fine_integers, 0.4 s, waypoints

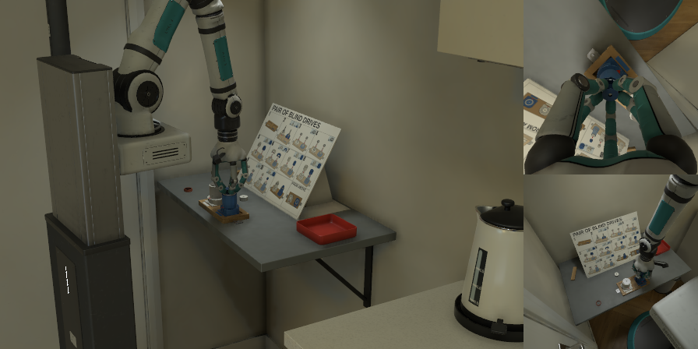R 370 55 94, 0 0 -100, 24 97 0, 24, tips 0 -20 146, 17 -6 147, 11 16 147, -12 17 147, -20 -6 147. Base. Camera -678 -1673 792, 53 79 -31, 83 -56 -1
37033,5460,9389,-3756,-31188,37,2390,0,-1994,14631,1746,-558,14692,1102,1561,14655,-1217,1687,14674,-1955,-610,14719,0,0,0

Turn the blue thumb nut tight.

37042,5383,9367,-6994,-30613,59,636,0,-669,14092,146,-58,13692,102,161,13655,-17,-13,13674,-46,31,13681,5,6,-2
